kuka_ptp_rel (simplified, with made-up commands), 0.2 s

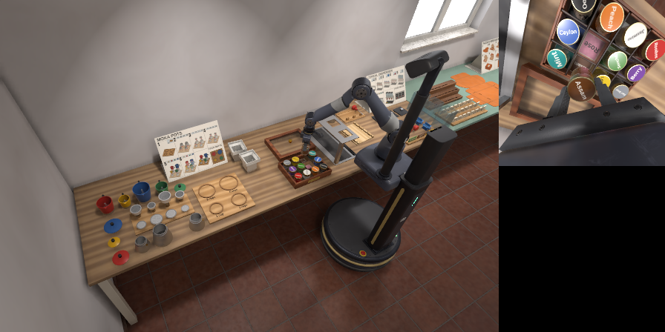R joints -48 52 79 1 48 4, 393 378 159, 0 1 -100, -70 71 1, 49. Torso joints 589. Base. Camera -749 1422 1510, 61 -34 -72, -47 -88 1

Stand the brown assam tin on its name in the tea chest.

PTP_REL {A1 -0.01, A2 1.41, A3 -0.09, A4 0.01, A5 -1.32, A6 -0.02}
GRIP(38.8)
